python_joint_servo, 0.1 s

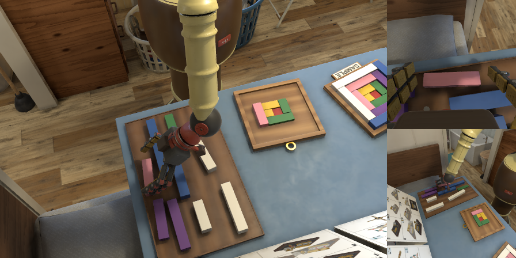R joints 36 52 20 84 108 -46 -34, 444 -527 57, -33 -61 -73, -88 48 -1, 129. Torso joints 398. Camera 966 -683 1046, -46 30 -84, 62 78 -6
arm.servo_j([0.620, 0.903, 0.345, 1.459, 1.887, -0.801, -0.602])
arm.gripper.move(0.129)
torso.move(0.398)

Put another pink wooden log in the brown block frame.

arm.servo_j([0.621, 0.908, 0.346, 1.455, 1.885, -0.800, -0.600])
